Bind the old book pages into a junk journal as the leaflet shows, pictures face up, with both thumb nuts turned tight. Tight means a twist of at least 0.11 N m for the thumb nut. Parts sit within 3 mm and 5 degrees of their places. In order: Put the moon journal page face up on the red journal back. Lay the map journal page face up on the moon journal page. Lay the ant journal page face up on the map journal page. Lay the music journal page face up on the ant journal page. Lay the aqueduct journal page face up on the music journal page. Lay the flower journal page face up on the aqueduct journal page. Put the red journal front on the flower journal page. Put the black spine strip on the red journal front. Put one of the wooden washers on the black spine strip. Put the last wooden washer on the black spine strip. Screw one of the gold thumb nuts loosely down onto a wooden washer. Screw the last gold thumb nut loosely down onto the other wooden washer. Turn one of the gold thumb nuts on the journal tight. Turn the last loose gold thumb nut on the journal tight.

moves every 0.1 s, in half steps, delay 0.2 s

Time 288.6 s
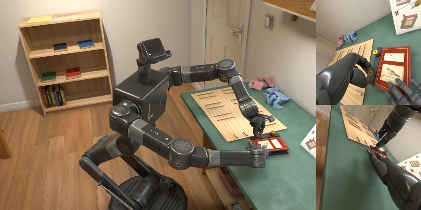C531 R598738504510597521537477590030t555604574i527644597m504654602r482645597l460623585e511686467 L611723543500600500431500428011t515469624i525442625m506445624r490460563l479461557e580661601

Rm501477519 L501496497500534500500t506469487i496519492m498512494l500500498
L501498497498534501500r500499497l500500498
L502498499498534501500t506468486i495522490m501508496l500500498
L502498499498534501500i493523490m502504499r500499497l500499498e501490530
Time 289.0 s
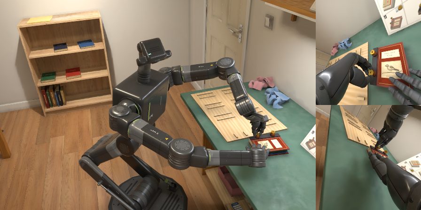C531 R598738504510597521538477590030t555604574i527644597m504653602r482645597l460623585e511687468 L611723543500600501418500443007t514467623i525441626m505451623r490460560l479461554e580660605

L501498497499534498500
L501498495499536498500t505467485i500525489m500501500r499499498
L501498495500536500500
Rm501478518 L501498495498534501500t503468485r500499499l500499499
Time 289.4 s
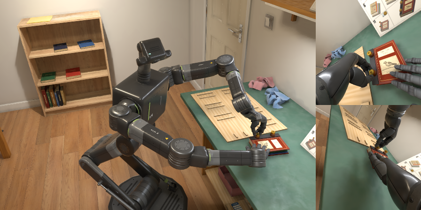C531 R598738504510597521538477590029t555604574i527644597m504653603r482645597l460623585e512686468 L611722544500600500407500463005t516467624i523440626m506454622r490459557l479460552e580659611

L501498495498532501500
L501498495500528500500t501468485i498526488m500498501r500499499
L501498495499522498500
L499498494i498527488m500497502l500499500
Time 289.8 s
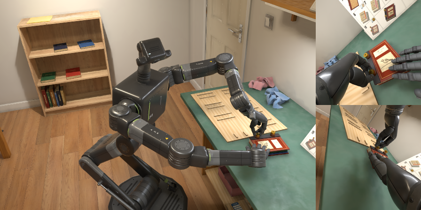C531 R598738504510597521538477590030t555604574i527644597m504653602r482645597l460623585e512686468 L611723544500600501401500486005t517467624i521439627m506456621r490458556l478459551e581659617

Rm501479517 L499498494498506501500t501477491i498519492
Lt501493498i499506498m500501500l501500500
Rm500479517 Lt501501500i499500500m500500499l500501500
Lt501502500i499499500m500499500
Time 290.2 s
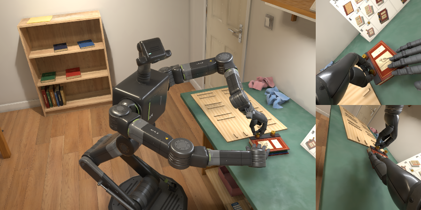C531 R598738504510597521538477590030t555604574i527644597m505653602r482645597l460623585e512687468 L611723543500600501400500495005t516467624i523439627m505455622r490457556l478458551e581659620

Lt501502500i499498500m500497500
Rm500478518 Lt500502500i500498500m500496501
Lt500505500i500495499m501488502r500501502l501500501
Lt499507500i501493499m501478504r500503503l501501503
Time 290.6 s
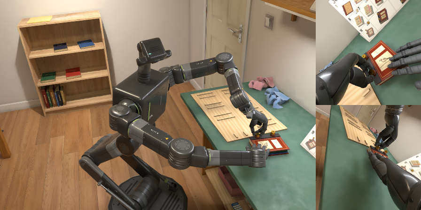C531 R598738504510597521537477590030t555604574i527644597m504653602r482645597l460623585e512687468 L611723543500600501400500496009t516470624i522437627m505455620r490457555l478459551e581659620

Lt499504500i501495499m501473505r500502506l501503504
Rm501478519 Lt499501500m501472505r500501504l501501505
Li501500500m501486503r500500503
Rm501478519 Li501501500m500501501r500499504l501500503
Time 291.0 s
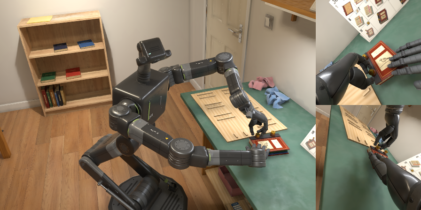C531 R598738504510597521537477590030t555604574i527644597m504653602r482645597l460623585e512686468 L611722543500600500400500496029t516476624i523431626m506433624r490460560l478461554e581659619

L499496503499494498500m500507501l500500502
L499498503500474500500m500507500l500500502e499494475
L498498501500448500500r500500502l500500502
L497498499500418500500
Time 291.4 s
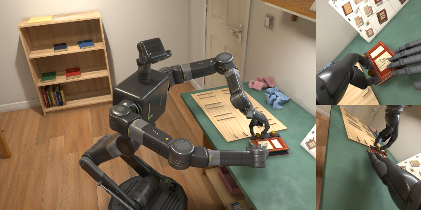C531 R598739504510597521537477590030t555604574i527644597m504654602r482645597l460623585e511686468 L611722543500600500400500493030t515475624i524432626m507429626r490459564l479461558e581659618

L497500499500402500500r500501501e494512411
L497500499503410501500
L498500501503430501500e487492434
L498498501500462500500
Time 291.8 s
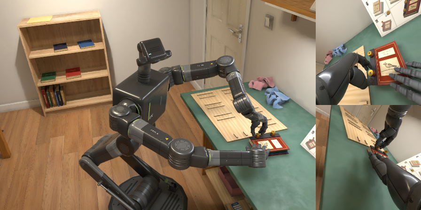C531 R598739504510597521537477590030t555604574i527644597m505654602r482645597l460623585e511686468 L611722543500600499415499447029t515475624i524432626m507432625r490459566l479461560e580660607

hold
L499498503
hold
Rm500478519
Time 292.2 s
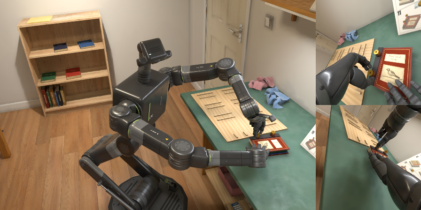C531 R598739504510597521537477590030t555604574i527644597m505654602r482645597l460623585e511687467 L611722543500600500436500423029t515475624i524432626m507432625r490460566l479461560e579659599

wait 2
L500500500
Rm500477519 Lt500498500i500504500m500504500
Lt500496500i500506500m500505500
Li500506500m500505500
Lt500497501i500506500m500505500
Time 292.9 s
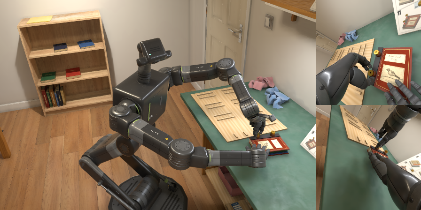C531 R598739504510597521537477590030t555604574i527644597m504654602r482645597l460623585e511686467 L611723543500600500436500423026t515474624i524434626m507433625r490460566l479461560e579659599

Lt499497501i500506500m500505500
Lt499496500i500506500m500505500
Lt500499500i500501500m500506500
Li500501499m500506500
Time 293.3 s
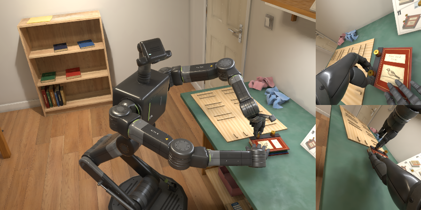C531 R598738504510597521537477590030t555604574i527644597m504653602r482645597l460623585e511686467 L611723543500600500436500423016t515471625i524440626m507440625r490460566l479461560e579659599

Lm500506500
Lt501488497i499508498m499503498
Rm501478518 Lt502476492i497514496m499508495r500500497l500500498
L500500500500508500500t504465485i496519493m498514491l501500497
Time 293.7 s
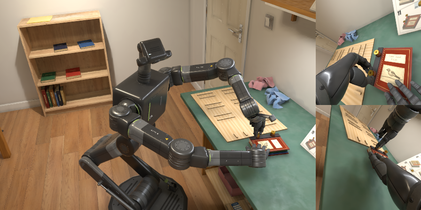C531 R598738504510597521537477590030t555604574i527644597m504653602r482645597l460623585e511687467 L611722543500600500436500423015t515471625i524440626m507444626r490460566l479461560e579659599

L500498500502516499500t504465484i496519492m499515491r500500497
L500498500500524500500i496520492r500500497l501499497
L501498502500530500500t504466485i496521491r500500497
L502498499500534500500l500500498
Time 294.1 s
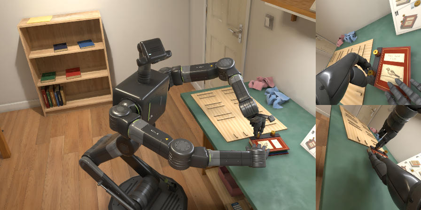C531 R598739504510597521537477590030t555604574i527644597m504653602r482645597l460623585e511687467 L611723543500600500432500427010t515468624i524441626m506445625r490460563l479461557e579659600

Rm501479518 L502498496500534500500r500500497l500500498e501486525
L502496496500534500500
L501496497500534500500t499465484m497512493r500499497l500499498
L501496497499536498500
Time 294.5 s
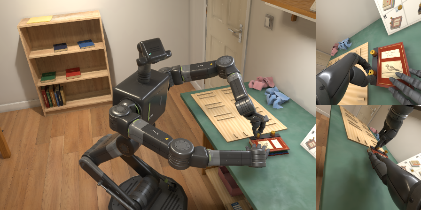C531 R598738504510597521537477590030t555604574i527644597m504653602r482645597l460623585e511687468 L611723543500600501418500443011t518469625i521441626m509446624r490460560l479460554e579657605

L501496497497536499500t497466485l500499498
L500496496498536501500
L500496496500534500500t496466485r499499499l500499499
L500496496500534500500
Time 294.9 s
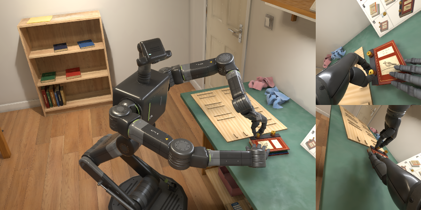C531 R598739504510597521537477590030t555604574i527644597m504653602r482645597l460623585e511687467 L611723543500600500407500464011t520469624i520440626m508446624r490459557l478459552e580656611

L500496496499536498500t494466485m497511494r500498499
L500496496497536499500e499496531
L498496497500534500500t492466485i500524490
L499496498500528500500t491467484m501508495
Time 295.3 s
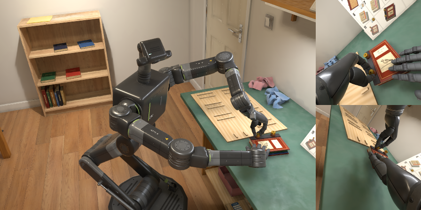C531 R598739504510597521537477590030t555604574i527644597m504653602r482645597l460623585e511687467 L612723543500600500401500489010t521468624i519439627m506448624r490458556l478458551e580656618

L500496500500522500500
Lt490469485i494518493m501509495
Lt502470486i491518492m500512493
Lt513489496i492512495m499503497r500501502l500500501
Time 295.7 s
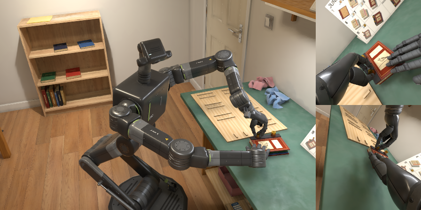C531 R598738504510597521538477590030t555604574i527644597m504653602r482645597l460623585e511687467 L611723543500600501400500506006t518465624i529442626m506446624r490457556l478458551e580656621

Lt510512505i496498499m500492500r500502507l501501503
Lt505524507i500487501m499487501r500502506l501502505
Lt506526507i501485500m500489500l500501504
Rm498479519 Lt508529507i500489501r500500502
